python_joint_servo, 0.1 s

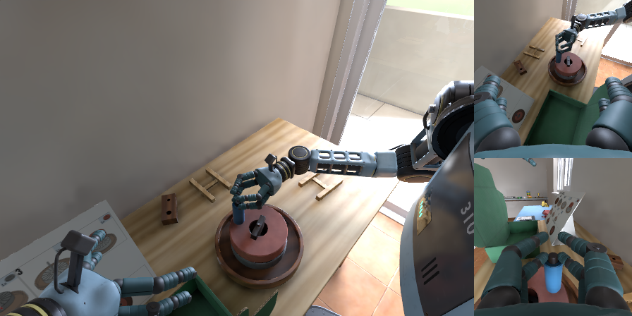R joints -11 31 -10 104 113 -44 1, 458 -115 198, 50 86 -10, 86 -50 1, 13, tips 19 -14 131, 19 15 131, -19 15 131, -19 -15 131. L joints 70 68 -64 101 128 -69 29, 475 178 374, 5 -79 -61, -100 -6 0, 112, tips 19 81 122, 19 -81 122, -19 -81 122, -19 81 122. Torso joints 771. Base. Camera 264 261 737, 34 -65 -68, -90 -43 -3
right.servo_j([-0.187, 0.535, -0.168, 1.811, 1.976, -0.775, 0.011])
right.gripper.move(0.013)
right.move_thumb(0.019, -0.014, 0.131)
right.move_index(0.019, 0.015, 0.131)
right.move_middle(-0.019, 0.015, 0.131)
right.move_ring(-0.019, -0.015, 0.131)
left.servo_j([1.216, 1.187, -1.116, 1.760, 2.237, -1.212, 0.512])
left.gripper.move(0.112)
left.move_thumb(0.019, 0.081, 0.122)
left.move_index(0.019, -0.081, 0.122)
left.move_middle(-0.019, -0.081, 0.122)
left.move_ring(-0.019, 0.081, 0.122)
torso.move(0.771)
base.move(0.000, 0.000, 0.000)

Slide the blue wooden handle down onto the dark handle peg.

right.servo_j([-0.181, 0.528, -0.177, 1.783, 1.970, -0.781, -0.001])
right.gripper.move(0.012)
right.move_middle(-0.019, 0.014, 0.131)
right.move_ring(-0.019, -0.014, 0.130)
left.servo_j([1.220, 1.178, -1.116, 1.751, 2.235, -1.218, 0.515])
left.move_index(0.019, -0.080, 0.122)
left.move_middle(-0.019, -0.080, 0.122)
left.move_ring(-0.019, 0.081, 0.121)
torso.move(0.770)
